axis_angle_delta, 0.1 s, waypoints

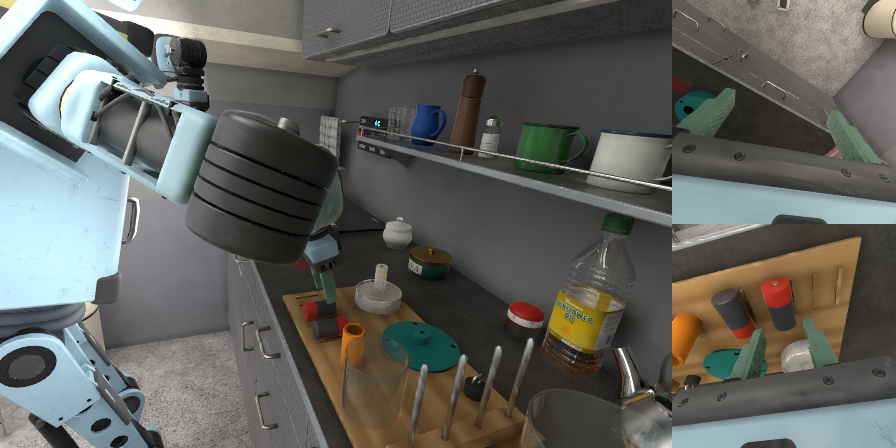R 350 -369 69, 27 -9 -96, 31 95 0, 46. L 310 179 288, 0 0 -100, 0 100 0, 110. Base. Camera -44 -810 402, 64 70 -32, 75 -66 8

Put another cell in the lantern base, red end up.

right position: -2.6 0.9 -2.7; rotation: -0.77 -0.37 0.52 0.2
left position: 0.0 -0.1 0.0; rotation: 0.90 -0.43 0.01 0.5
base: 0.0 0.0 0.0
